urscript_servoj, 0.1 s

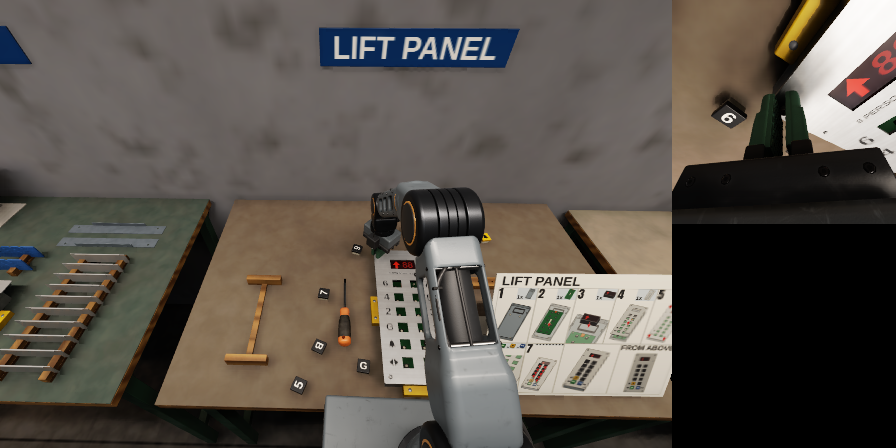R joints -7 53 81 0 45 51, 597 62 52, 1 0 -100, -70 -71 0, 8. Torso joints 579. Base. Camera 21 170 758, 70 3 -72, 4 -100 0
servoj([-0.1168, 0.9329, 1.4130, -0.0077, 0.7858, 0.8983])
rq_move(234)
set_torso([0.579])
set_base([0.000, 0.000, 0.0000])

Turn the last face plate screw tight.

servoj([-0.1168, 0.9318, 1.4156, -0.0069, 0.7864, 1.4126])
rq_move(255)
set_base([0.000, 0.000, 0.0002])
